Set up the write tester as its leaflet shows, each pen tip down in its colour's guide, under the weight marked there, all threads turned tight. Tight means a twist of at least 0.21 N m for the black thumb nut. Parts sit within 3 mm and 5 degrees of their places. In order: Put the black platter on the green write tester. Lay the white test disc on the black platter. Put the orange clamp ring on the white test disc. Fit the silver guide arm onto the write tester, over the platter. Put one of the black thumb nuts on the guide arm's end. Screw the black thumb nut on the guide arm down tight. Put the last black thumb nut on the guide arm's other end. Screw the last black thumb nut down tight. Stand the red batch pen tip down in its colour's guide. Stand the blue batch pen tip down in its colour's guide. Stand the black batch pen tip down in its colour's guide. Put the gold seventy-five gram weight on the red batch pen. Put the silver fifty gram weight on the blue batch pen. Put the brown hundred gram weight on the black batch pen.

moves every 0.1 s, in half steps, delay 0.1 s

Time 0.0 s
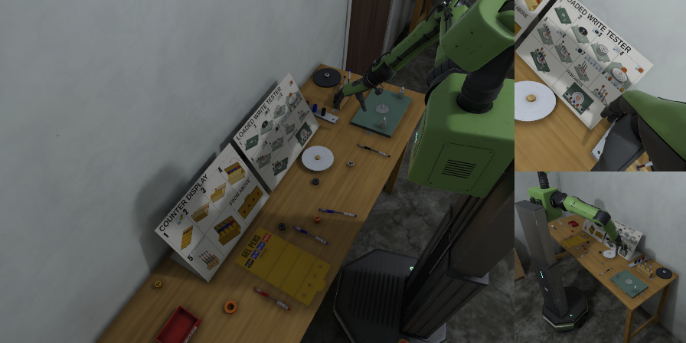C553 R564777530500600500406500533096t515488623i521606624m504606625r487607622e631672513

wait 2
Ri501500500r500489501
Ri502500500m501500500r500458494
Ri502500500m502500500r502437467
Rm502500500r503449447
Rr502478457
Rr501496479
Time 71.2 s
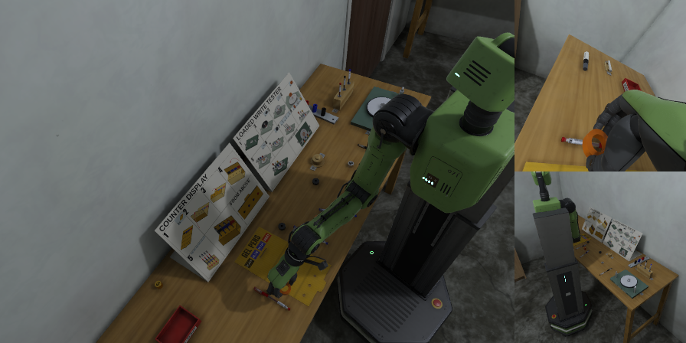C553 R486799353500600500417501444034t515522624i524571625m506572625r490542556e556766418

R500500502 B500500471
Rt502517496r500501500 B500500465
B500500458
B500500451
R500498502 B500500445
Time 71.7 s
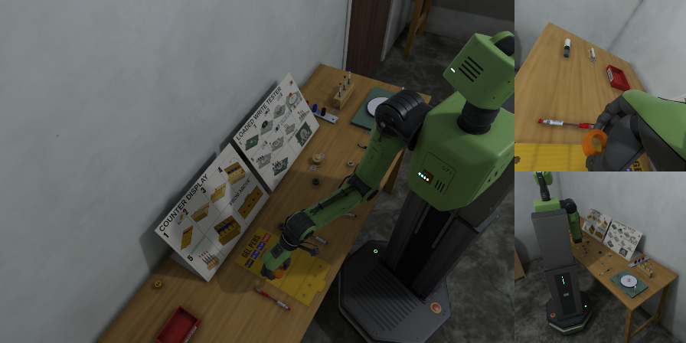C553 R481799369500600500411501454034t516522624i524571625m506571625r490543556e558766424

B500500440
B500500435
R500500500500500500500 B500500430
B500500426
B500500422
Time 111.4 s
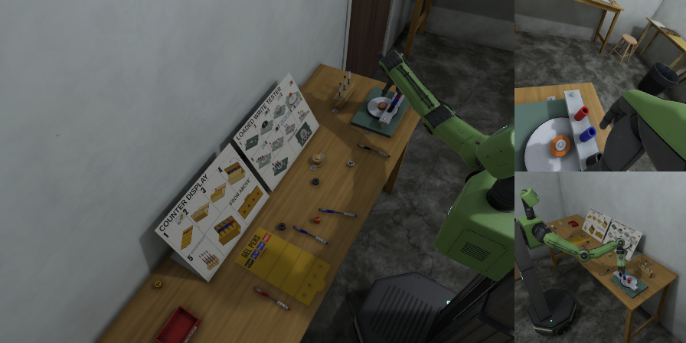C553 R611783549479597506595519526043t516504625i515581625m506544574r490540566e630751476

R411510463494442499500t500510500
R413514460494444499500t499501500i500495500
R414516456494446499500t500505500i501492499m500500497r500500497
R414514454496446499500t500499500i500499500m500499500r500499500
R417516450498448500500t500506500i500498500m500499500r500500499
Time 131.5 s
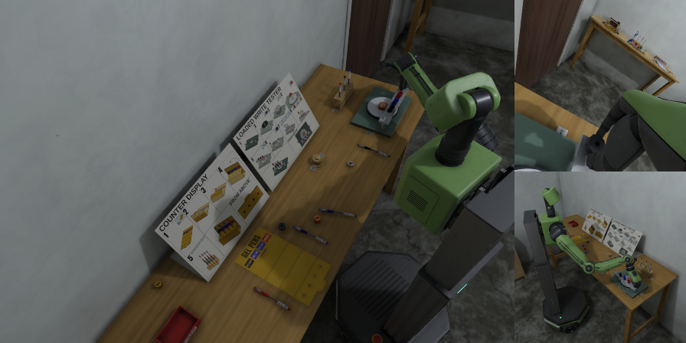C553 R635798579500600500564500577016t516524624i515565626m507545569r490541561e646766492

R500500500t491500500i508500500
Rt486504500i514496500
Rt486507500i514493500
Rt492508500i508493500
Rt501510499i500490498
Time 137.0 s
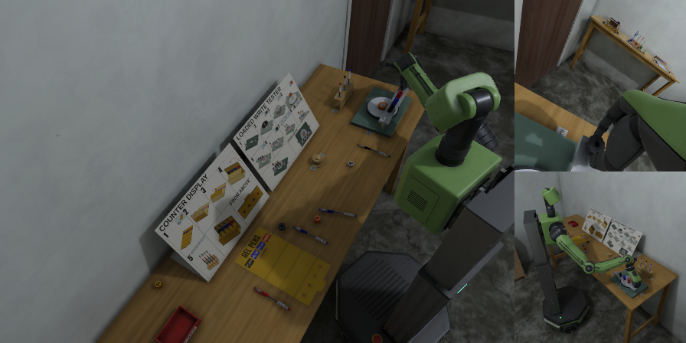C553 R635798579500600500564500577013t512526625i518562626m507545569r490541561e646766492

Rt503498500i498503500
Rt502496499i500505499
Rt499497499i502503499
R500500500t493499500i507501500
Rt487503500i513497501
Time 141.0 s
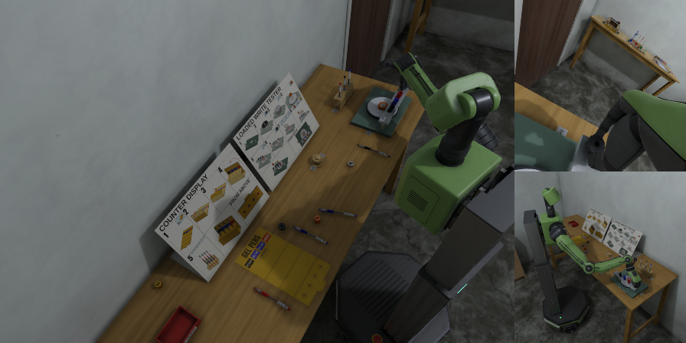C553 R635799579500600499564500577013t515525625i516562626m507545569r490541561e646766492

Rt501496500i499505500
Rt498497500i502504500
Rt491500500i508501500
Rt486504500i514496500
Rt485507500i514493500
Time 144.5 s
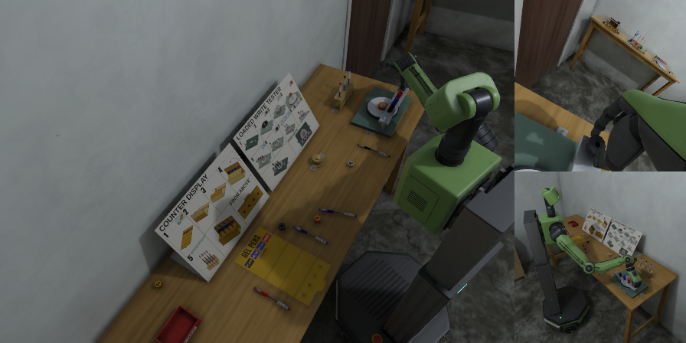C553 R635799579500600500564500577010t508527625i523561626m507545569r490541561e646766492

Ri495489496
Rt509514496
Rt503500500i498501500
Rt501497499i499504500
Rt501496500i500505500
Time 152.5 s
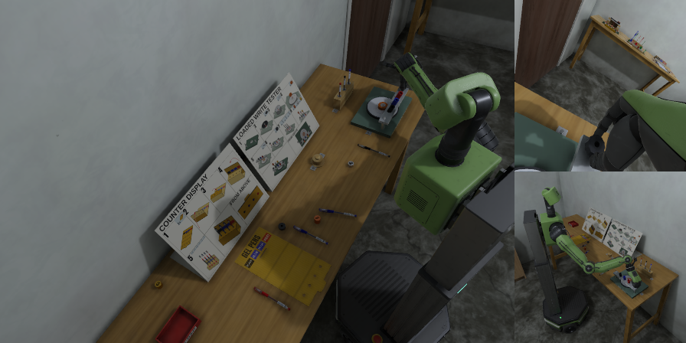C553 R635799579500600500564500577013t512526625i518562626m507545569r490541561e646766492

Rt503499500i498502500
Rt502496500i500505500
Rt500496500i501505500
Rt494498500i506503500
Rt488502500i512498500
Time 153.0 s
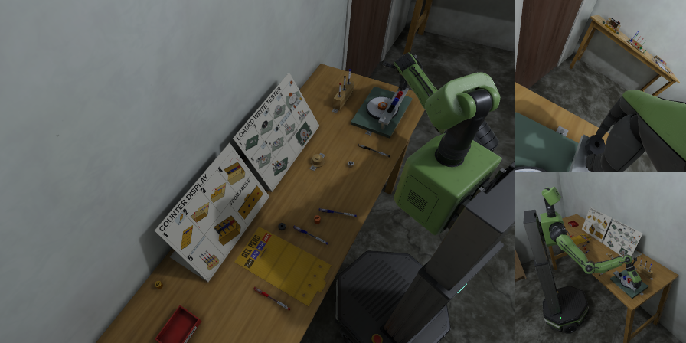C553 R635799579500600500564500577019t516522624i516567626m507545569r490541561e646766492

Rt485506500i515494500
Rt489508500i511492500
Rt497509500i503492499
Rt505512499i495489497
Rt510513498i492487496
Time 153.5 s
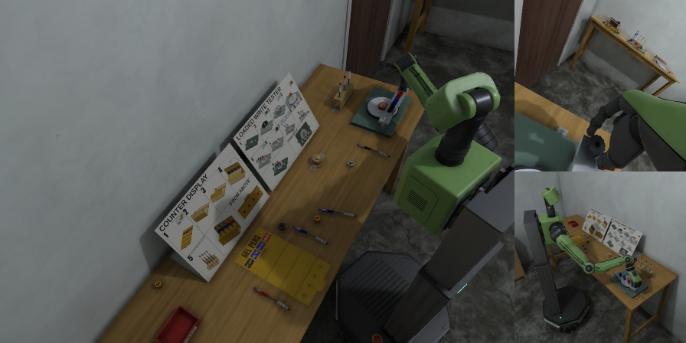C553 R635799579500600499564500577006t500530625i531558625m507545569r490541561e646766492

Rt511508499i494490497
Ri494491497
Rt511507499i494491497
Rt511508498i493491496
Rt512509498i493491496
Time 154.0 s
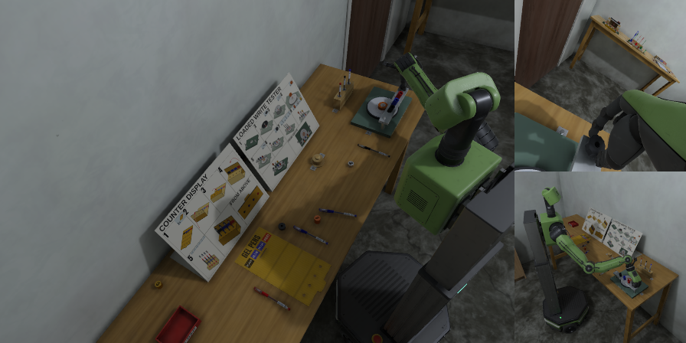C553 R635799579500600500564500577007t504530625i527558626m507545569r490541561e646766492

Rt512510497i493490496
Rt512511497i494490496
Rt511513497i495489496
Rt510514496
R498500500t504500500i497502500
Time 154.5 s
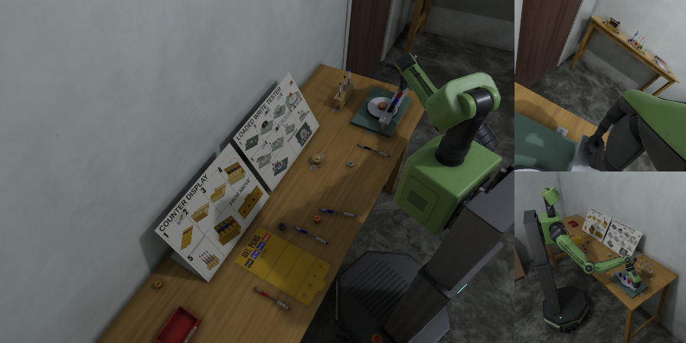C553 R635799579500600500564500577013t513525625i517562626m507545569r490541561e646766492

Rt502497499i499505500
Rt501496500i499505500
Rt497497500i504503500
Rt490500500i510500500
Rt485505500i514495500
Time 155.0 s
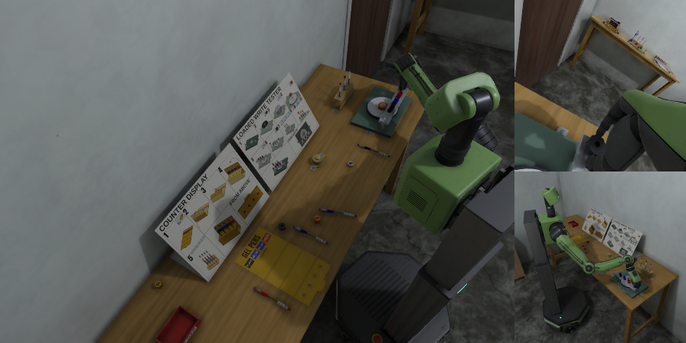C553 R635799579500600500564500577020t514521625i518567626m507545569r490541561e646766492

Rt486508500i513493500
Rt494509499i506492499
Rt503511499i498490498
Rt509513499i493487497
Rt511508500i493490497
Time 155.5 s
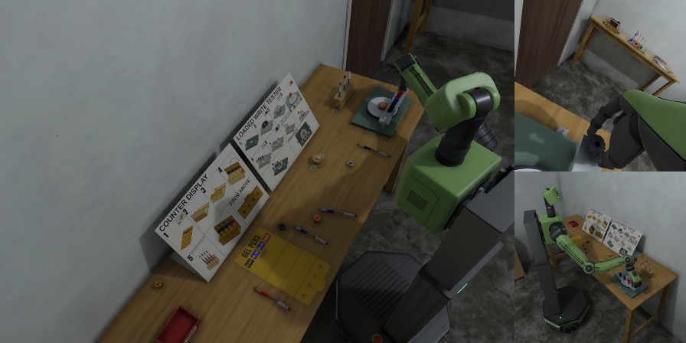C553 R635799579500600499564500577004t501532624i530557625m507545569r490541561e646766492

hold
Rt511507499i494491496
Rt511508498i494491496
Rt512508498i493491496
Rt512509497i493490496
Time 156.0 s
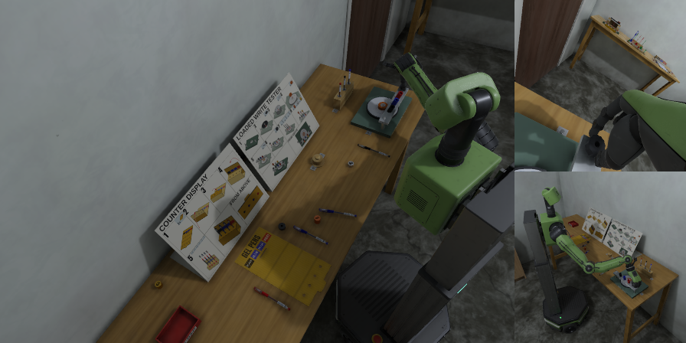C553 R635799579500600500564500577008t505529625i527559626m507545569r490541561e646766492

Rt512511497i493490496
Rt511512497i494489496
hold
Rt504500499i496501499
Rt503498499i499503500
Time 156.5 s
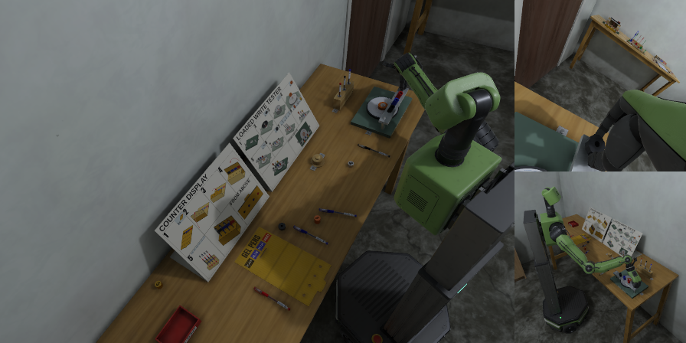C553 R635799579500600499564500577013t514525625i516562626m507545569r490541561e646766492

Rt502496499i500505500
Rt499497500i502504500
Rt492499500i507501500
Rt486503500i512497500
Rt485507500i514493500
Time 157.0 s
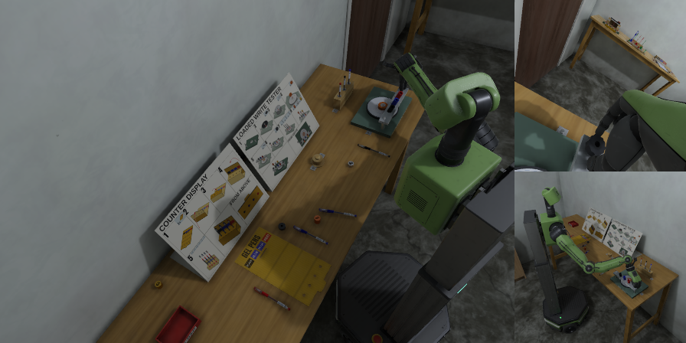C553 R635799579500600500564500577020t511521624i520567626m507545569r490541561e646766492

R500500500t490508500i509493500
Rt499510500i501491499
Rt507512499i495488497
Rt510513498i493487496
Rt511507500i494490497
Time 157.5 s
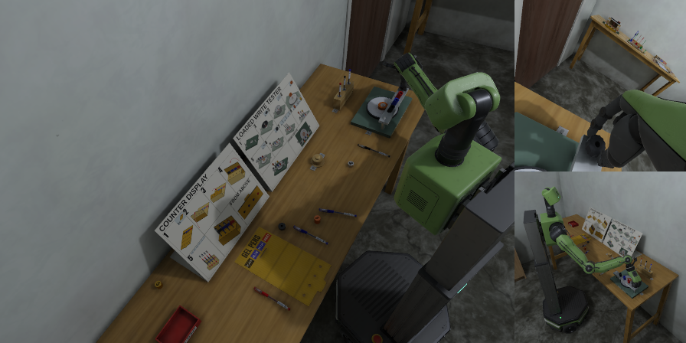C553 R635799579500600499564500577004t501532624i530557625m507545569r490541561e646766492

Rt511507500i494491497
Rt511507499i493491496
Rt511508498i493491496
Rt512509497i493491495
Rt512510497i493490496
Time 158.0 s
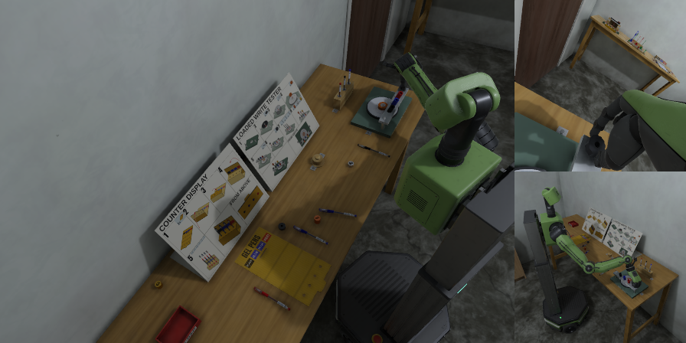C553 R635799579500600500564500577009t506529625i525560626m507545569r490541561e646766492

Rt512511497i494489496
Rt511513496i496488496
Ri498488496
Rt503499500i497502500
Rt502496500i499505500
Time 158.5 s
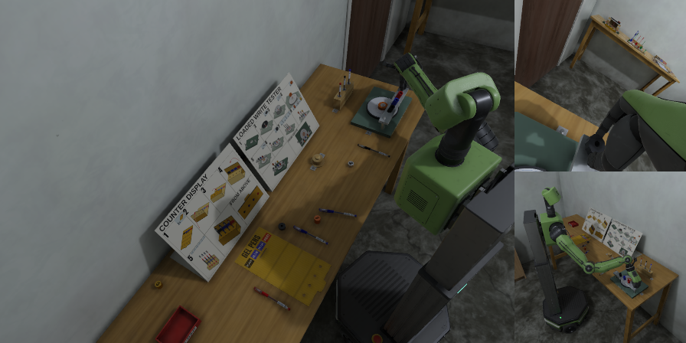C553 R635799579500600499564500577013t515525625i516562626m507545569r490541561e646766492

Rt500496500i500505500
Rt495498500i505503500
Rt489502500i511499500
Rt485506500i514495500
Rt487507500i512493500
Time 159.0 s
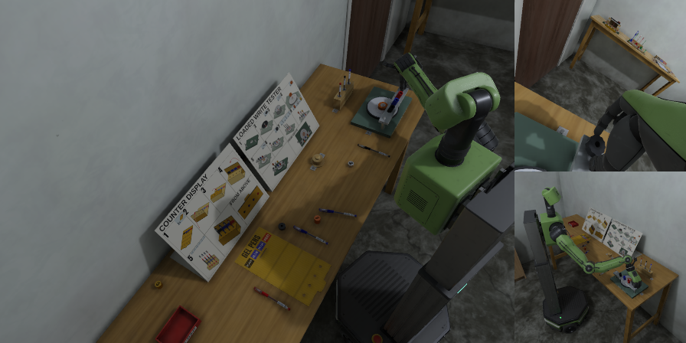C553 R635799579500600500564500577018t508522625i523566626m507545569r490541561e646766492

Rt495509499i504492499
Rt504511499i497489498
Rt510513498i493487496
Rt511508500
Ri494491497
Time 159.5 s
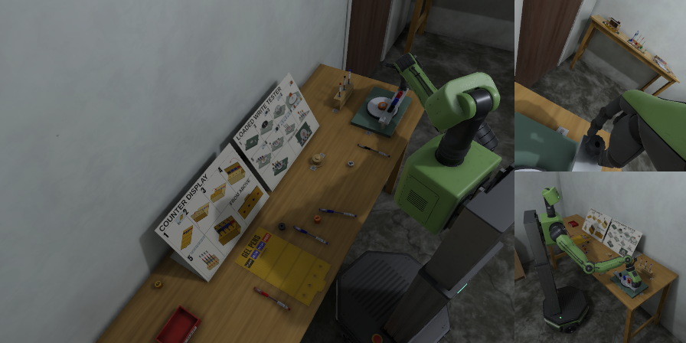C553 R635799579500600500564500577003t501533624i530557625m507545569r490541561e646766492

Rt511507499i493491496
Rt511508498i493491496
Rt512508498i493490496
Rt512510497i493490496
Rt512511497i493490496
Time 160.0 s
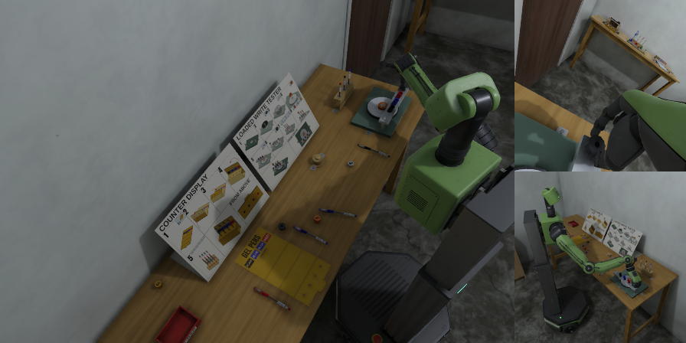C553 R635799579500600500564500577010t507528625i524560626m507545569r490541561e646766492

Rt511512497
Rt509513496i497488496
Rt504500500i498501500
Rt502497499i498504500
Rt501496500i499505500
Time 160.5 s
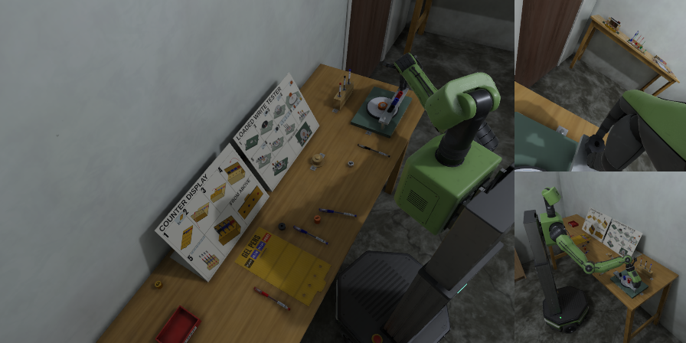C553 R635799579500600500564500577015t515524625i516563626m507545569r490541561e646766492

Rt498497500i502504500
Rt492500500i509501500
Rt486504500i514496500
Rt485507500i514493500
Rt492508499i508492499
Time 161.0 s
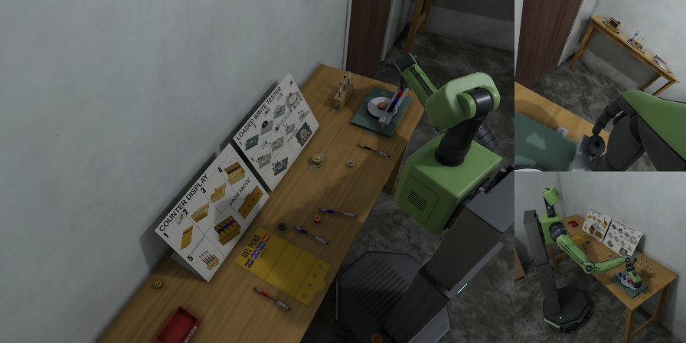C553 R635799579500600500564500577016t505523625i527565626m507545569r490541561e646766492

Rt501510499i500490498
Rt508513499i494488497
Rt509512499i492488497
Rt510508500i493491497
Rt511507499
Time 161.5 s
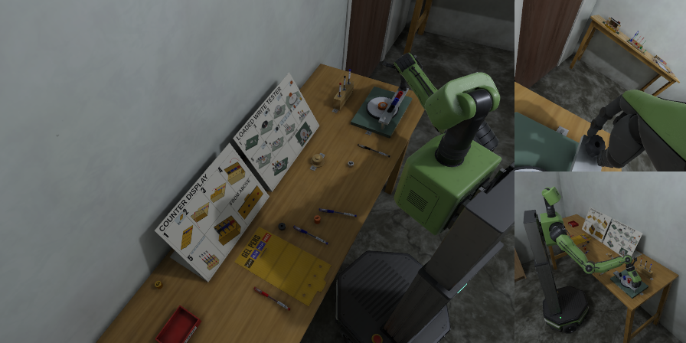C553 R635799579500600500564500577004t502532624i529557626m507545569r490541561e646766492

Rt512507499i494491496
Rt512508498i493491496
Rt512509497i493490495
Rt512511497i494489496
Rt511512497i495489496
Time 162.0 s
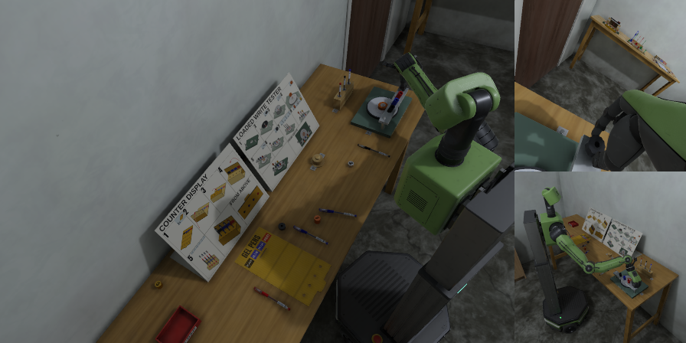C553 R635799579500600500564500577011t509527625i522561626m507545569r490541561e646766492

Rt510513496i496488496
Ri497488496
Rt502498500i497502500
Rt501496500i499505500
Rt499496500i501505500
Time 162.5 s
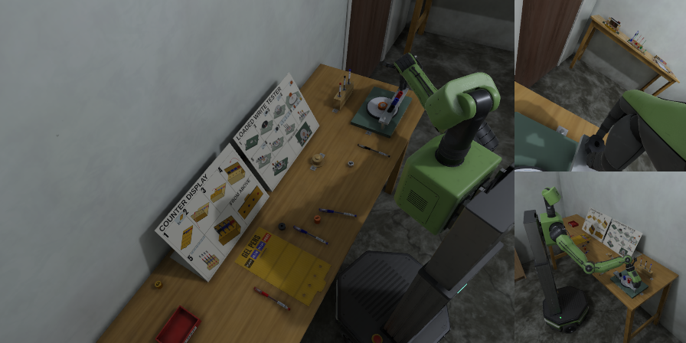C553 R635799579500600499564500577014t516525625i515563626m507545569r490541561e646766492

Rt494498500i506503500
Rt488502500i512498500
Rt485506500i515494500
Rt489508500i511492500
Rt497509499i503492499
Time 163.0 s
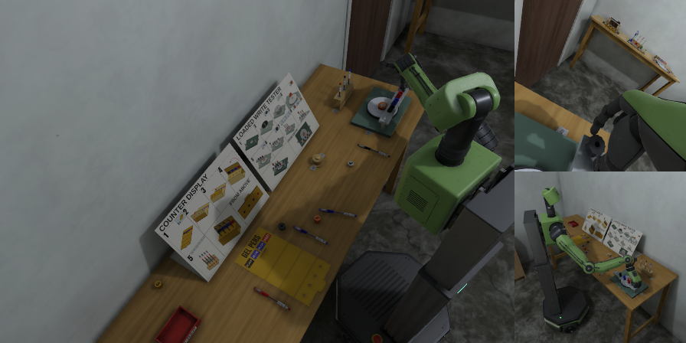C553 R635799579500600500564500577016t505523625i527565626m507545569r490541561e646766492

Rt505512499i495489497
Rt509513498i492487496
Rt510508500i493490497
Rt511507499
Rt511507499i494491496
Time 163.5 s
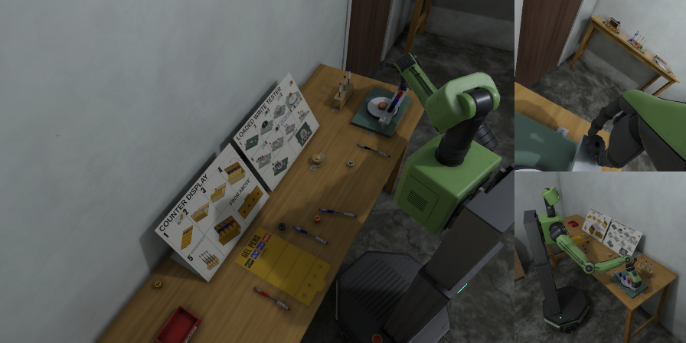C553 R635799579500600500564500577005t502532625i529558626m507545569r490541561e646766492

Rt512508498i494490496
Rt512509498i493490496
Rt512510497i493490496
Rt512511497i493489496
Rt511513496
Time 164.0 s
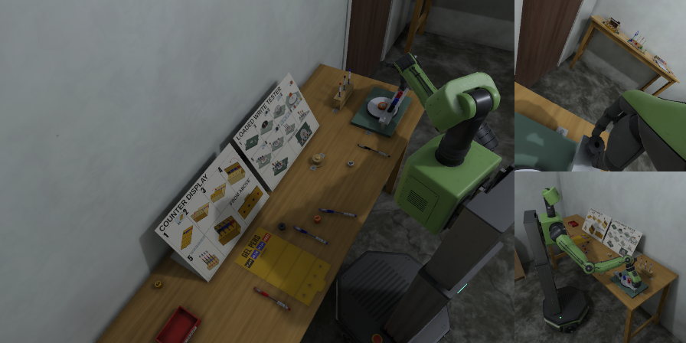C553 R635799579500600500564500577012t509527625i522561626m507545569r490541561e646766492

Ri497488496
Rt503500499i497501499
Rt501497500i498504500
Rt501496500i500505500
R500500500t497497500i504503500
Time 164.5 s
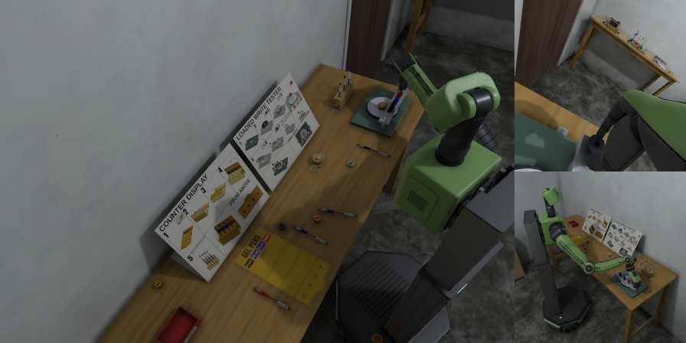C553 R635799579500600500564500577017t515523624i515565626m507545569r490541561e646766492

Rt490500500i510500500
Rt485505500i514496500
Rt486508500i513493500
Rt494509499i506492499
Rt503511499i498490498
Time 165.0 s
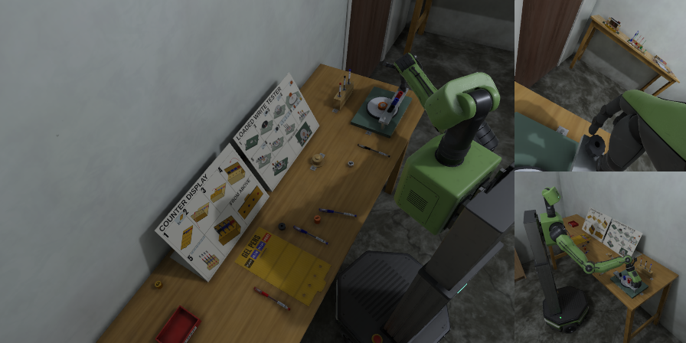C553 R635799579500600500564500577012t500527625i531562626m507545569r490541561e646766492

Rt509512499i493487497
Rt511508500i493489497
Ri494490497
Rt511507499i494491496
Rt511508498i493491496
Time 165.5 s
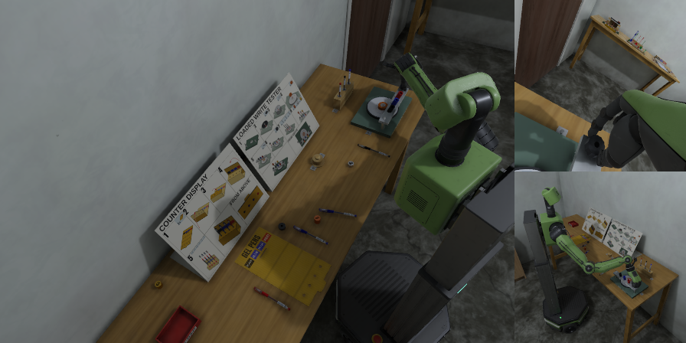C553 R635799579500600500564500577005t503531625i529558626m507545569r490541561e646766492

Rt512508498i493491496
Rt512509497i493490495
Rt513510497i494490496
Ri495489496
Rt511513497i497488496
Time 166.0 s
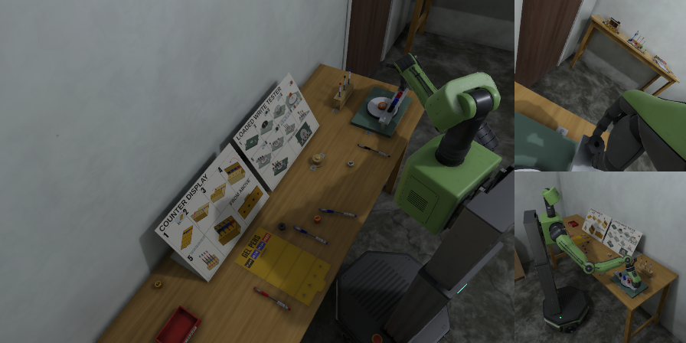C553 R635799579500600500564500577012t510526624i520562626m507545569r490541561e646766492

Rt505500500i496501500
Rt504498500i498503500
Rt503496500i499505500
Rt500497500i502504500
Rt493499500i507501500
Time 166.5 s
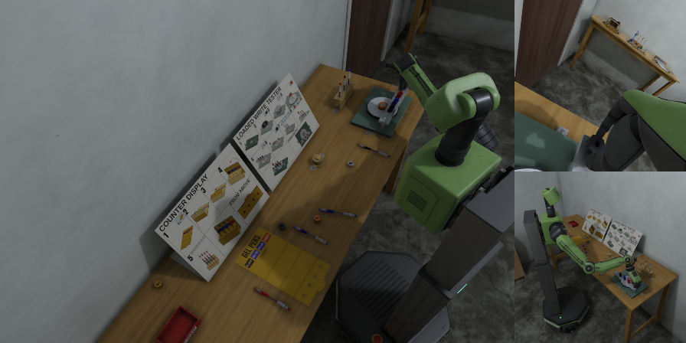C553 R635799579500600500564500577018t516522625i516566626m507545569r490541561e646766492

Rt486503500i512497500
Rt485507500i514493500
Rt490508499i509493499
Rt499510499i501491498
Rt507512499i495488497
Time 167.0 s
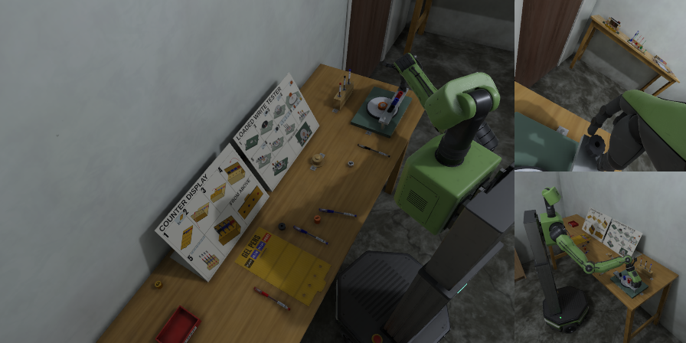C553 R635799579500600500564500577011t500527625i531561626m507545569r490541561e646766492

Rt510512499i493487497
Rt511508500i494490498
Ri494491497
Rt511508499i494491496
Rt511508498i493491496
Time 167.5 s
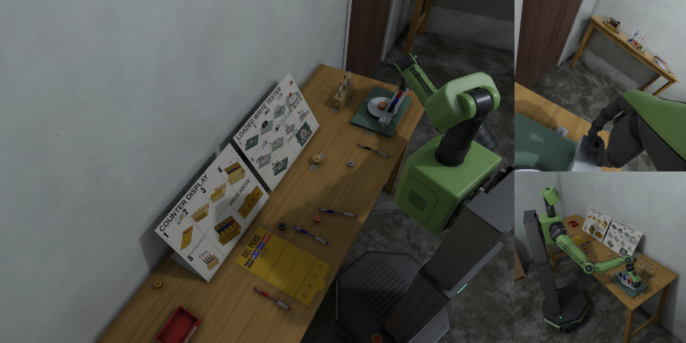C553 R635799579500600500564500577006t503530625i528558626m507545569r490541561e646766492

Rt512509497i492491495
Rt513510497
Rt512512497i494489496
Rt511513496i496489496
hold
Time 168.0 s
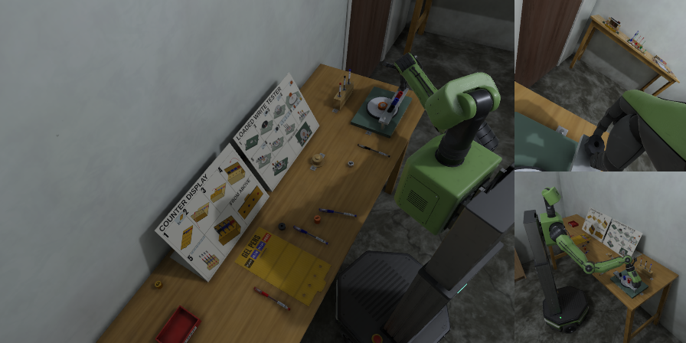C553 R635799579500600499564500577012t512526625i519562626m507545569r490541561e646766492

Rt504499499i498502500
Rt502496500i499505500
Rt501496500i500505500
Rt496498500i505503500
Rt489501500i511499500
